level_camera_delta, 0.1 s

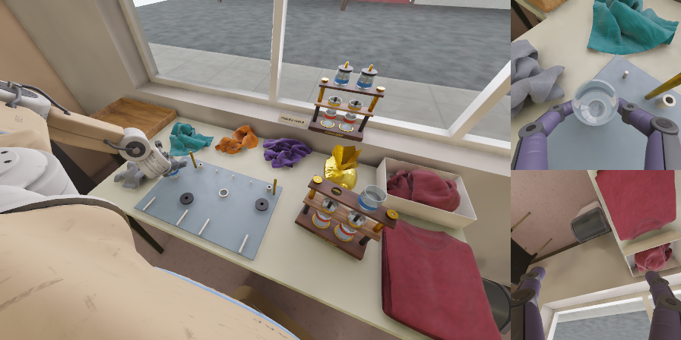R 604 255 20, 32 91 26, -63 0 77, 126, tips 0 -74 146, 0 74 147. L -335 568 516, -22 77 60, 94 0 35, 43, tips 0 30 145, 0 -30 146. Base. Head 36 48. Camera 626, 0 74 67, 100 0 0

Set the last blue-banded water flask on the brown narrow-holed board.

R500500500500500500500t500500500i500500500 L500489500500500500485t500482495i500525492 B500500500 E500500
